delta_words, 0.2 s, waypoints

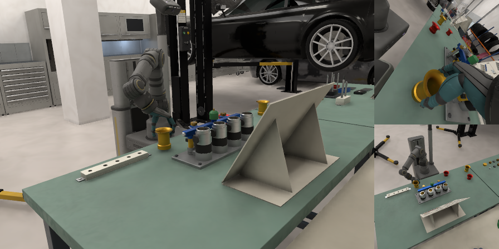R -108 350 1109, 0 100 0, 91 0 41, 61, tips 13 0 105, 18 82 106, 3 66 105. Base. Camera 419, -1 28 96, 100 4 0

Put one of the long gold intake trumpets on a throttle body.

R right 16 up 42 near 14 cw 11 close 15t500512501i500495501m500493499 B500500500
